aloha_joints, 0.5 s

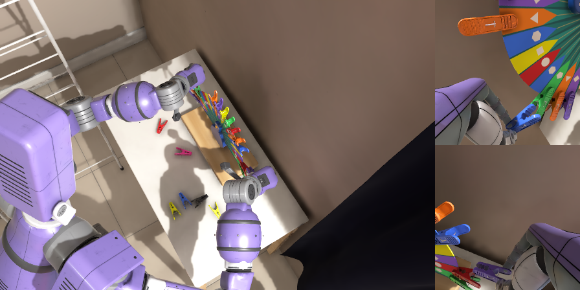R joints 74 57 -47 110 41 -74 69, 568 -255 181, 8 20 -98, 93 -36 0, 7, tips 16 30 124, 16 60 126, 6 45 63, -10 43 55. L joints 81 15 -47 86 -3 -87 1, 671 146 219, 27 67 -70, -93 37 0, 0, tips 15 -37 122, 17 -58 124, 6 -45 62, -11 -44 55. Torso joints 401. Base. Camera 163 -423 1462, 29 24 -93, 68 -73 3
[1.417, 0.265, -0.823, 1.506, -0.057, -1.526, 0.014, 0.00, 0.015, -0.037, 0.122, 0.017, -0.058, 0.124, 0.006, -0.045, 0.062, -0.011, -0.044, 0.055, 1.293, 0.990, -0.818, 1.918, 0.716, -1.297, 1.203, 0.08, 0.016, 0.030, 0.124, 0.016, 0.060, 0.126, 0.006, 0.045, 0.063, -0.010, 0.043, 0.055, 0.401, 0.000, 0.000, 0.000]

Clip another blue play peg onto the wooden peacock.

[1.473, 0.173, -0.846, 1.336, -0.131, -1.534, 0.068, 0.00, 0.017, -0.049, 0.118, 0.018, -0.044, 0.119, 0.006, -0.045, 0.063, -0.010, -0.043, 0.056, 1.320, 0.950, -0.834, 1.884, 0.736, -1.279, 1.114, 0.00, 0.017, 0.044, 0.120, 0.018, 0.045, 0.120, 0.006, 0.044, 0.064, -0.010, 0.042, 0.056, 0.401, 0.000, 0.000, 0.000]
